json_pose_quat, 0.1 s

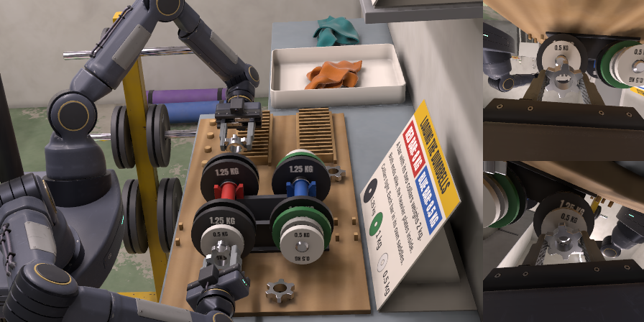R 431 -182 930, 0 100 0, -90 0 -43, 53. L 436 230 961, -4 -94 -33, 100 -5 2, 52. Base. Camera 607 -1432 1853, -8 87 -49, 100 6 -7
{"right": {"position": [0.431, -0.182, 0.930], "rotation": [0.597, -0.598, 0.377, 0.380], "gripper": 0.053}, "left": {"position": [0.436, 0.230, 0.961], "rotation": [0.402, 0.596, 0.559, -0.414], "gripper": 0.052}, "base": [0.000, 0.000, 0.000]}

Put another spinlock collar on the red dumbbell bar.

{"right": {"position": [0.431, -0.182, 0.931], "rotation": [0.597, -0.598, 0.376, 0.380], "gripper": 0.044}, "left": {"position": [0.431, 0.215, 0.950], "rotation": [0.458, 0.506, 0.541, -0.492], "gripper": 0.044}}
